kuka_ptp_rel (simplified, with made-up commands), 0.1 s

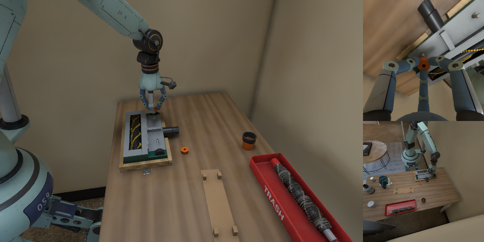R joints -36 20 104 -9 48 -167, 373 276 99, -1 -1 -100, -88 -48 1, 21, tips 0 -17 146, 17 10 146, -16 10 146. Torso joints 146. Base. Camera 455 -423 517, 3 82 -57, 100 -4 -1

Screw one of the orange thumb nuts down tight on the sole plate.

PTP_REL {A1 0.03, A2 0.42, A3 0.09, A4 -0.07, A5 -0.50, A6 0.08}
GRIP(6.0)
